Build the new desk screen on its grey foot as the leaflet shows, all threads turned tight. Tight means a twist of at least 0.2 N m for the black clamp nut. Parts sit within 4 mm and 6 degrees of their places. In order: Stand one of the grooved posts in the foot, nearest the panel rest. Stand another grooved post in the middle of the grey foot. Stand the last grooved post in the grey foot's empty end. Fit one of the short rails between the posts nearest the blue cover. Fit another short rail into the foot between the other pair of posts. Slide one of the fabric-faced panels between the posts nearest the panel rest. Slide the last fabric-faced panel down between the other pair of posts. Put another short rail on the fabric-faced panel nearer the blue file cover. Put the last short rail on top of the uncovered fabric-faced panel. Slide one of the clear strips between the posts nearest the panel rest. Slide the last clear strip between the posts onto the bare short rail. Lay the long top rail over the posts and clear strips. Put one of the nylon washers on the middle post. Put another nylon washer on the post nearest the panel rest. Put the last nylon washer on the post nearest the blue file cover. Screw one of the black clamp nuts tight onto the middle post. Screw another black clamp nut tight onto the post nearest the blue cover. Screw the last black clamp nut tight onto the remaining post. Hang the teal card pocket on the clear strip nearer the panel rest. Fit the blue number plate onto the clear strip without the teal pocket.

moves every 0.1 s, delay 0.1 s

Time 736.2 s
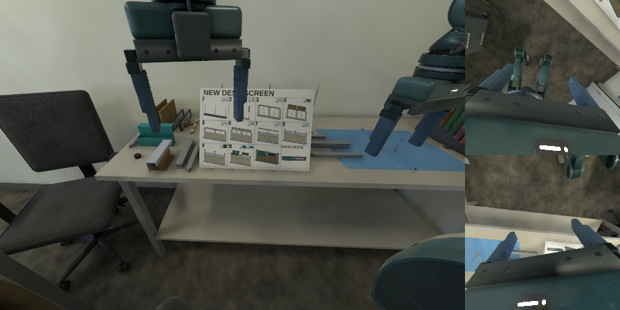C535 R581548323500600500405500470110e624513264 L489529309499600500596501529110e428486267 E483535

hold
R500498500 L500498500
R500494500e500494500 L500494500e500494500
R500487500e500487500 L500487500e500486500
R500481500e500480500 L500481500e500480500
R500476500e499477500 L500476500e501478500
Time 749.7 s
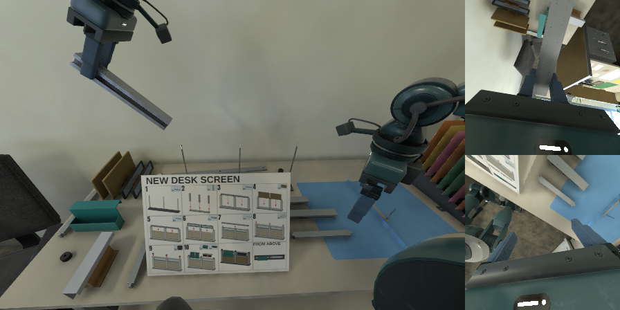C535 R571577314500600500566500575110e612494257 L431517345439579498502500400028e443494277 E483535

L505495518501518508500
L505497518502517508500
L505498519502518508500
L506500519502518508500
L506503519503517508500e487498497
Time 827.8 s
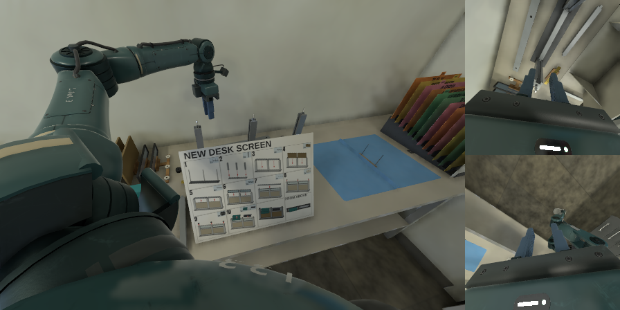C542 R612575217502600499459500409034e604541144 L476581397501600501551500414029e426528340 E541542

L437481492499478500500
L435487492499476500500
L435495492500476501500
L435502492500476501500
L435511492499476501500
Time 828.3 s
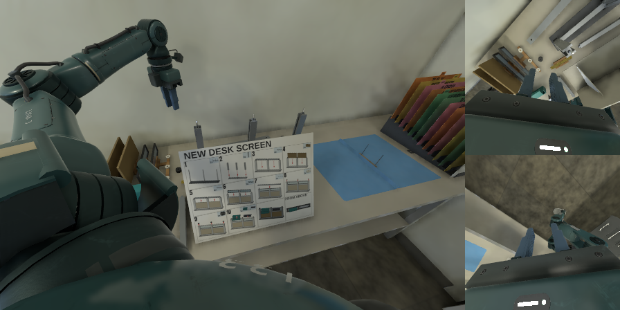C542 R612575217502600499459500409034e604541144 L440572393501600501583500444029e406540327 E541542

L437518492499477501500
L438525493500478501500e485526480
L441529493500479500500
L444534493500480500500
L444536493500480501500
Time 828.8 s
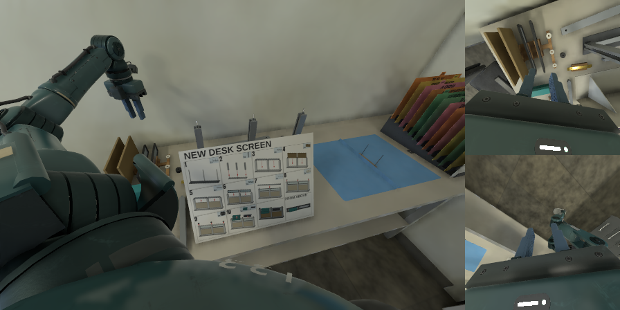C542 R612575217502600499459500409034e605541144 L411581389501600501597499478029e399550318 E541542

L445537493500480501500
L446537493500480501500
L450535493500482501500e498509494
L456532495501484501500
L472526497501490500500
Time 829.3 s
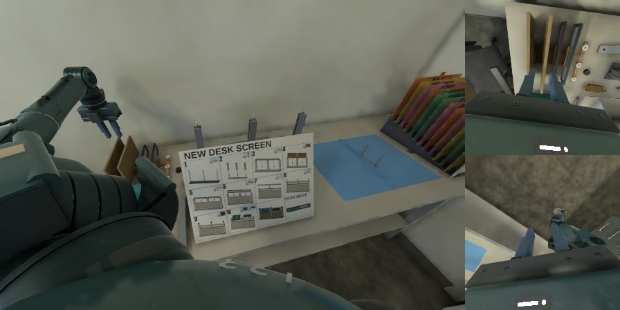C542 R612575217502600499459500409034e604541144 L383600386500600500599500513029e396556312 E541542

L487520499500495500500
L497511500
L500504501
hold
hold
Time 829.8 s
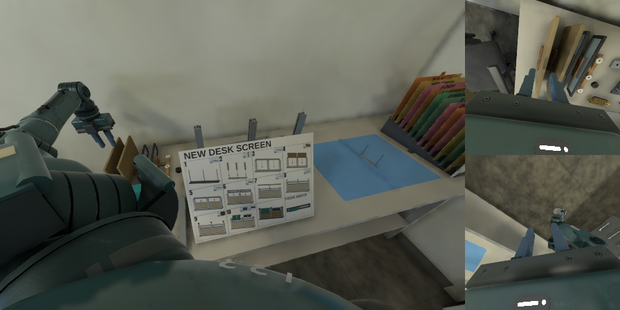C542 R612575217502600499459500409034e604541144 L375609385500600501597500523029e396557312 E541542

hold
L501509500
L502518500
L501522500
L501520500
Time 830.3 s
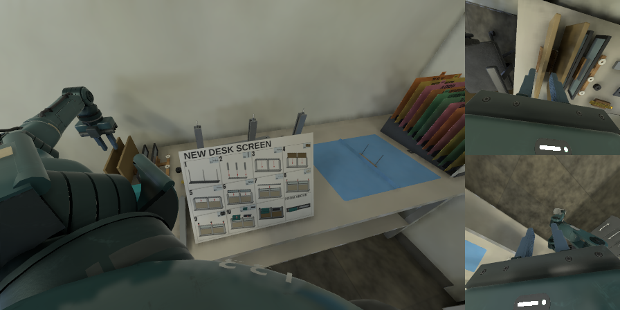C542 R612575217502600499459500409034e605541144 L376615385500600501597500523029e396558312 E541542

L501518500
L501514500
L500508500
L500503500
hold
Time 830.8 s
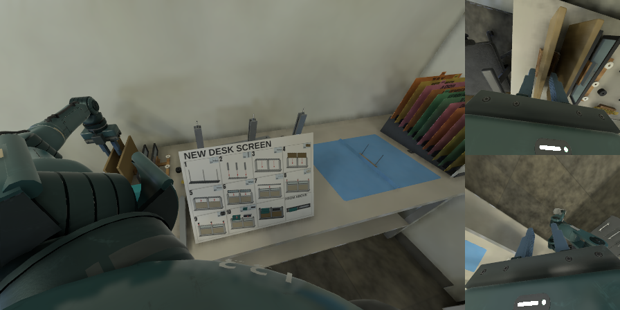C542 R612575217502600499459500409034e605541144 L376621385500600501597500523029e397559312 E541542

L500500500500500501471
hold
L500500500500500500500
hold
hold
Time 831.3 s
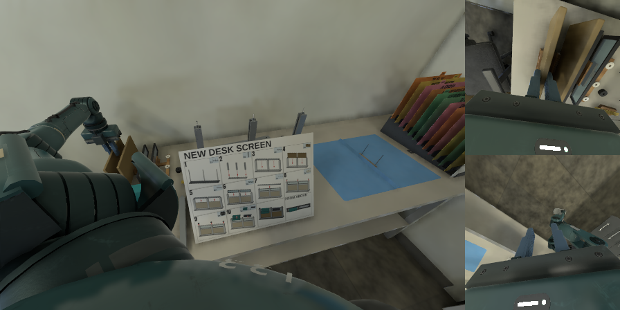C542 R612575217502600499459500409034e604541144 L376621385500600501597500523009e397559312 E541542

hold
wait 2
L500491500
L500480500
L500465500e498495498
L500453500e499494500
